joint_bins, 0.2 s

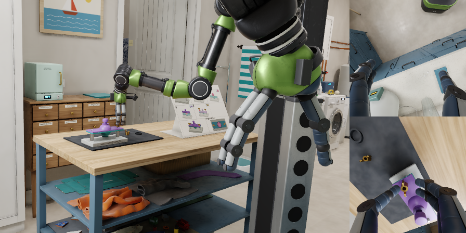R joints 17 9 93 -37 -86 -115, 511 -418 107, 0 0 -100, -10 100 0, 31, tips 0 -25 145, 12 23 147, -12 23 147. L joints 56 64 31 -36 -115 -66, 404 800 295, 0 0 -100, -100 0 0, 126, tips 0 75 145, 12 -74 147, -12 -74 147. Torso joints 775. Base. Camera 657 1205 420, -25 -95 -17, -97 24 6

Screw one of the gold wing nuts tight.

126 123 134 129 126 127 63 128 128 128 128 128 128 128 128 128 128 128 128 128 128 128 255 128 128 128 128 128 128 128 128 128 128 128 128 128
